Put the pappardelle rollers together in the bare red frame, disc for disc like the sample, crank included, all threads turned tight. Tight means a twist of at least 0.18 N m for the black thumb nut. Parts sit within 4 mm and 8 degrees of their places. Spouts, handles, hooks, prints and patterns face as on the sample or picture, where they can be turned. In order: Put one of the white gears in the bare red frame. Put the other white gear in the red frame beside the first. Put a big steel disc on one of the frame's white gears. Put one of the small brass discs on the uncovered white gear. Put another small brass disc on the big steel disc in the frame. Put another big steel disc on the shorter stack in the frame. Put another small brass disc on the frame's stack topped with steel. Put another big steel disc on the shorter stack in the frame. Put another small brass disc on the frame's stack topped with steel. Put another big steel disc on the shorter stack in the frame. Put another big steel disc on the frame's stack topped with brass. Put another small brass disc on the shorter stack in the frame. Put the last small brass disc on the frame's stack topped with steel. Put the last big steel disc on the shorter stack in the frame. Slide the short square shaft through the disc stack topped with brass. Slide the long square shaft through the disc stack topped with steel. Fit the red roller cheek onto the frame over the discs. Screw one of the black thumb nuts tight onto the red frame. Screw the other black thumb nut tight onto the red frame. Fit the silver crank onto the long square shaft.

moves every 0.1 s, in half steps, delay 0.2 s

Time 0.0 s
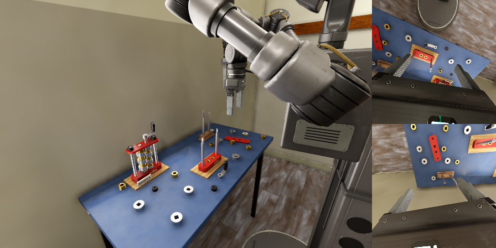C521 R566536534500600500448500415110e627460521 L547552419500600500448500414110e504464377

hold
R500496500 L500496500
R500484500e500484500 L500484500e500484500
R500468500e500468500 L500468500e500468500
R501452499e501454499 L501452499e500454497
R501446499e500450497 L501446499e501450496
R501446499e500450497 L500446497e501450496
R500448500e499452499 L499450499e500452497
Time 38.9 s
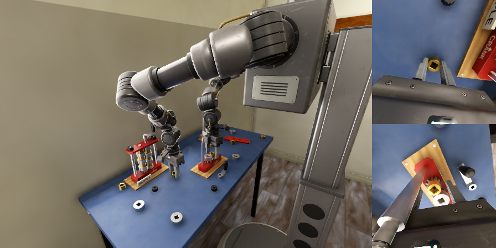C521 R529624451500600500555500417061e547525501 L479636426500600500429500571030e457523388

R493460507500504500500 L510454510500496500500
R481450520500512500500 L526432525500490500500
R467454546500526500500 L545416540500484500500e501452542
R458466576500540500500 L558410555500480500500
R469480600500546500500e530474561 L567410563497476500500
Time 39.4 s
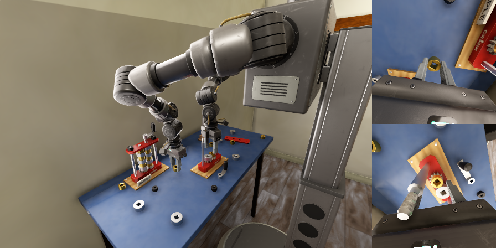C521 R527616453500600500551500414061e546520503 L482626429500600501426500568030e455519389

R492492611500544500500e545482575 L571414564497474500500
R523506613500536500500e560492585 L579428559500474500500
R548516612500528500500e573504586 L589452548500474500500
R564524610500524500500e585510585 L597478531500476500500
R575534604500522500500e591514581 L601502507500480500500
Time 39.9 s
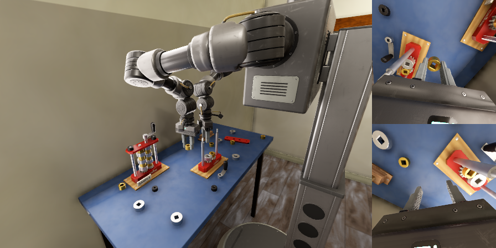C521 R524613479500600500518500402061e555515518 L500606444500600500414500551030e460508406

R579538600500520500500e594514572 L590520486500486500500
R582538597500518500500e598512565 L570530478
R572536584500516500500 L542532482500496497500
R557536568500514500500 L519526488
R535532544500510500500 L504516496
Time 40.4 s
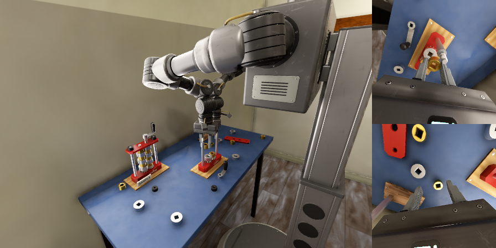C521 R544622504500600500500500400061e578518538 L521608444500600500408500540030e471513420

R515524522
R503516506
hold
hold
R500500500
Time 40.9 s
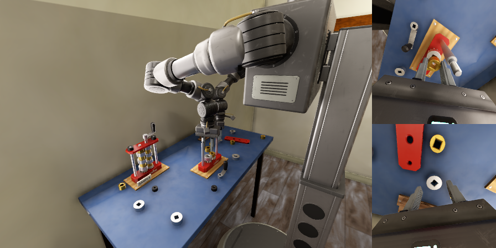C521 R550628512500600500494500400061e588521542 L522611443501600500408501539030e472517420

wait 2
R501512499 L500512500
R501524499 L500524500
R501532499 L501532501500498503500
R500530500 L503530503
R500522500 L503524503500500500500
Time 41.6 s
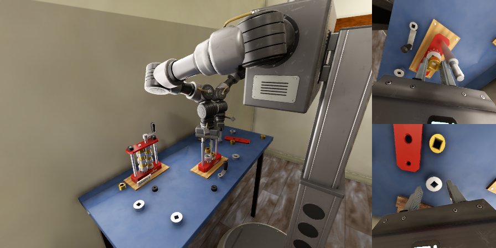C521 R550631512500600500494500400061e588524541 L522614443501600500408501539030e473520420

R501514499 L501514501
R501506499 L500508500
R500502500 L501504499
hold
hold
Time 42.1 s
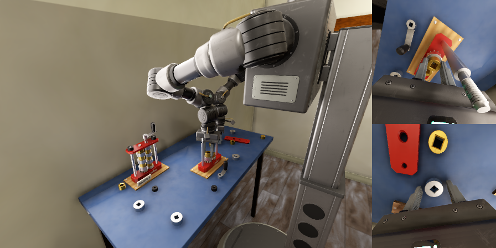C521 R550636512500600500494500400061e588527540 L523619443500600500408500538030e474523420

hold
R500500500500500500471 L500500500500500500531
hold
hold
hold
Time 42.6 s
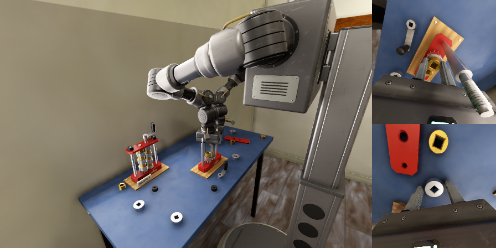C521 R550636512500600500494500400050e588527540 L523619443500600500408500538036e474523420

hold
hold
R499490499 L500492500
R499476499e495480506 L500476500
R491456486500498500500e483466506 L497452497500502500500
R478438462500490500500e466460498 L494424492500504500500
